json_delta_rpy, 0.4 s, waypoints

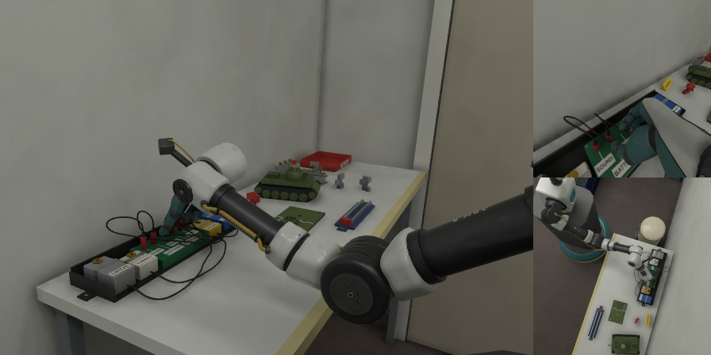R 755 -293 64, 45 30 -84, 55 -83 0, 11, tips 15 29 124, 15 66 125, 6 43 74, -10 40 66, -22 39 60. Base. Camera 190 318 406, 46 -85 -27, -88 -48 3

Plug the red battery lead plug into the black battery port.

{"arm": {"position": {"x": -60.5, "y": -22.5, "z": 49.7}, "rotation": {"roll": 0.1, "pitch": 0.1, "yaw": 0.1}, "grip": 0.12, "thumb": {"thumb_x": 0.0, "thumb_y": -0.9, "thumb_z": 0.2}, "index": {"index_x": 0.0, "index_y": -0.7, "index_z": 0.0}, "middle": {"middle_x": -0.1, "middle_y": -0.1, "middle_z": 0.0}, "ring": {"ring_x": -0.1, "ring_y": 0.1, "ring_z": -0.8}, "little": {"little_x": 0.2, "little_y": 0.0, "little_z": 0.1}}}
